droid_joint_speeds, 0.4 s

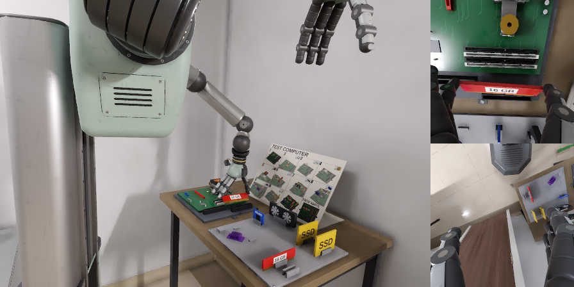R joints 157 32 -116 120 -74 54 83, 385 -143 574, 0 0 -100, 0 100 0, 126, tips 0 -75 145, 23 74 147, 0 74 147, -23 74 147. L joints 80 67 -119 93 -57 -9 -47, 416 482 66, -5 9 -99, 95 31 -2, 126, tips 0 75 145, 23 -95 135, 0 -73 146, -23 -95 136. Torso joints 905. Base. Camera 91 -561 482, 21 96 -18, 98 -20 5

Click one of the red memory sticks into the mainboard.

[0.00, 0.00, 0.00, 0.00, 0.00, 0.00, 0.00, 0.00, 0.000, 0.000, 0.000, 0.000, 0.000, 0.000, 0.000, 0.000, 0.000, 0.000, 0.000, 0.000, 0.00, -0.04, 0.01, 0.04, -0.07, -0.09, 0.17, 0.09, 0.000, 0.000, 0.000, 0.000, 0.000, 0.000, 0.000, 0.000, 0.000, 0.000, 0.000, 0.000, 0.000, 0.000, 0.000, 0.000]
